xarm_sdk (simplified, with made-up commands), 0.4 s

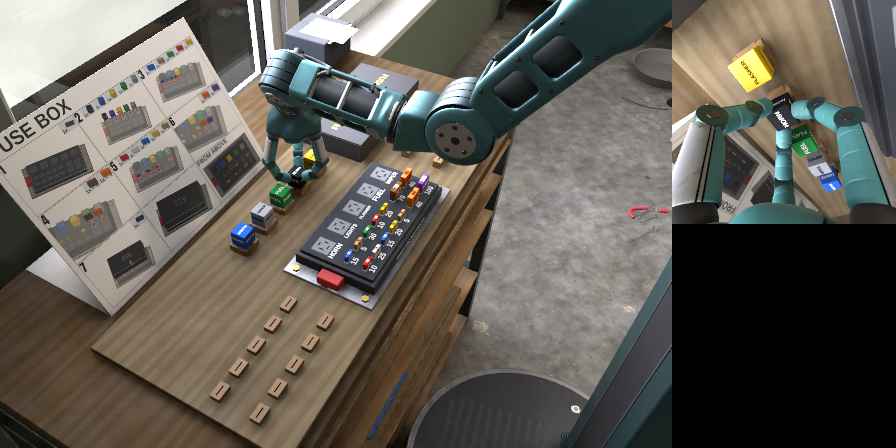R 547 -111 56, 0 0 -100, -35 94 0, 24, tips 0 -22 152, 15 9 150, -19 11 152. Base. Camera 192 638 756, 25 -66 -71, -94 -35 -1
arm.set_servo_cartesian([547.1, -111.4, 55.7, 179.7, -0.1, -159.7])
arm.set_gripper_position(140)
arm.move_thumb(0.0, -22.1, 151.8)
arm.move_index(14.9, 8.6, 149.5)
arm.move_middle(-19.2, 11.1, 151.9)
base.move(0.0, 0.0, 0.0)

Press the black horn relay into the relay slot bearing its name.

arm.set_servo_cartesian([529.1, -86.2, 86.7, 180.0, 0.3, -159.8])
arm.set_gripper_position(54)
arm.move_thumb(0.0, -4.6, 143.4)
arm.move_index(-0.8, -0.7, 141.3)
arm.move_middle(3.5, -2.2, 139.1)
base.move(-0.2, 0.0, 0.0)
